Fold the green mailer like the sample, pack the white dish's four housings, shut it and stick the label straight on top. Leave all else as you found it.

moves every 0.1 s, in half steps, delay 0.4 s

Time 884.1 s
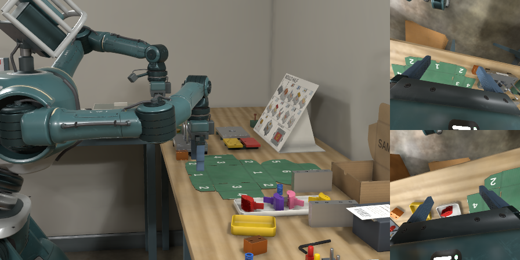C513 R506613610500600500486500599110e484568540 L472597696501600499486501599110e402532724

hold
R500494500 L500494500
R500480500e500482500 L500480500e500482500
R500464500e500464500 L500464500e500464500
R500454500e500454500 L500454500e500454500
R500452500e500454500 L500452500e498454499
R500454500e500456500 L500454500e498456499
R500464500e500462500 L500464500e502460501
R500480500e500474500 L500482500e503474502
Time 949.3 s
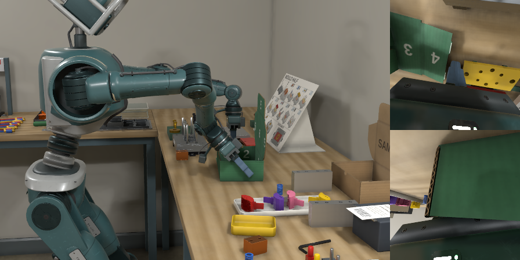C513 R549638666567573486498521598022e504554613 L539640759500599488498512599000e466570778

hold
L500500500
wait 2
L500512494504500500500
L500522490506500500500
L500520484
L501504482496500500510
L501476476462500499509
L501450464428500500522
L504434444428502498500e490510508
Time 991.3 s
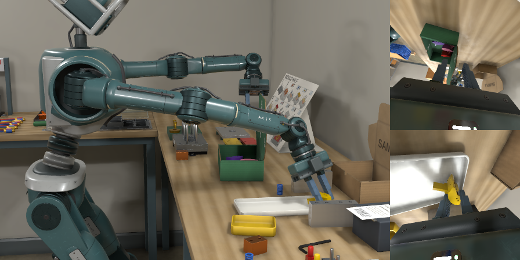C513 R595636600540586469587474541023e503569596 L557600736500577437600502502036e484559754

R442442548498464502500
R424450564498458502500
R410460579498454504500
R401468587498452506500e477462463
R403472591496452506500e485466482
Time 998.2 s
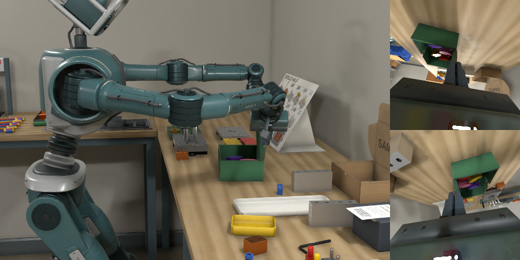C513 R559609658501578563400499502003e499568579 L558609728499578437600501500003e484564753

R484502506500548498500 L480502493500450498500
R480502507500558498500e487468474 L478502491500442498500
R478504511500560498500e494478490 L478502487500440498500
R480504513500560498500 L480502485500440498500
R482504515500560498500 L481504483500440498500
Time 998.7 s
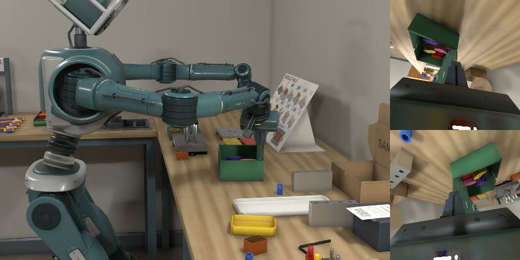C513 R556609659519578560405500530002e495566571 L556609728518578440596500528002e473565771

R483504517502560498500e515562536 L481504483498440498500
R487504518502558498500 L483504481498444498500e492492508
R490504516504558496500 L485506478498444496500
R491506522504562494500 L489506476496438494500
R489506524504568492500 L489508474494432492500
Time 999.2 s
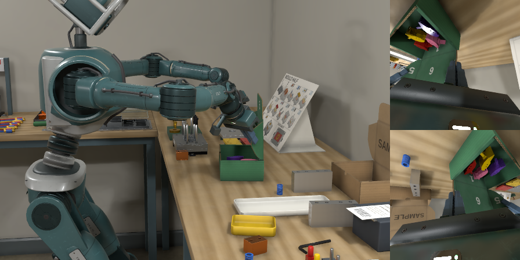C513 R550609662551576541435503576002e494561569 L550609725551576460565496576002e458561785

R491506524506564492500 L493506474494436492500e539570465
R495506520506554492500 L497506478492446492500
R494508516506538488500 L494508486492462488500
R490512508505522480500 L492512492497478480500
R486518504503510470500e500514516 L486518496499490470500
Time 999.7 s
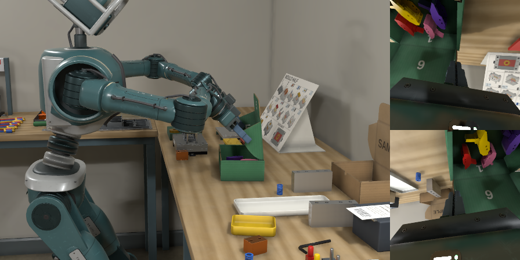C513 R546610668571570508488502599002e501573586 L546609719571570493512497599002e460561784

R482522499501500464500e496518506 L484522500501500464500
R482524497499496462500e494524502 L484524502503506462500
R484526498497494462500e494524502 L486524504503508462500
R488522496495490470500 L488522504505510468500
R492516496495490480500 L492514504507510480518
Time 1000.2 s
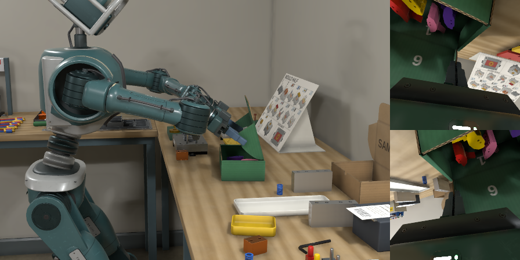C513 R544613671583555492512496599002e502577600 L544612716583555509487504599002e464575778

R496508496496492490500 L494504502506506490500
L492496502
L482476501
L470454503500500502500e489474518
L472436501519502517500
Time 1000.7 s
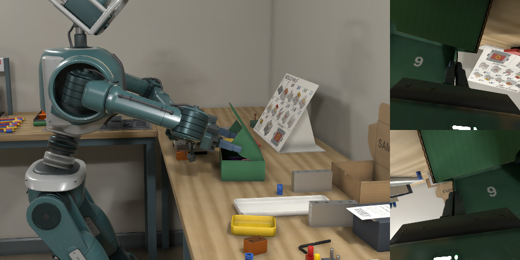C513 R540618670596529498503498600002e501582600 L540617717596529503497502600009e456584782

L482428497543502537500e534444493
L484426498556512552500e538444487
L476426505562532556500e520430499
L472424513558552556540e498416512
L476426509548566554540
